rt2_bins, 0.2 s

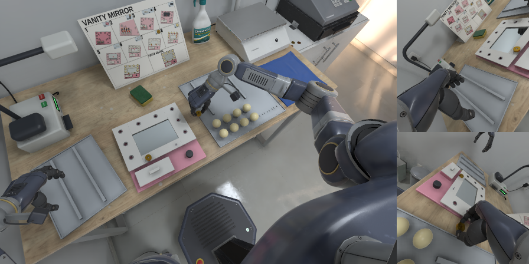R 502 -109 949, 1 0 -100, 5 100 0, 9, tips 15 30 124, 15 63 125, 7 45 62, -10 43 56, -22 41 51. L 417 421 1043, 0 0 -100, -94 33 0, 74, tips 15 -2 125, 21 -91 126, 4 -91 125, -13 -92 122, -28 -94 108. Base. Camera 153 118 1611, 37 -24 -90, -49 -87 3

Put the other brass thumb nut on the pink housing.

0 108 167 131 127 128 187 255 128 128 128 128 128 128 128 128 128 128 128 128 128 128 128 128 128 128 128 128 128 56 128 128 128 128 128 128 128 128 128 128 128 128 128 128 128 128 128 128
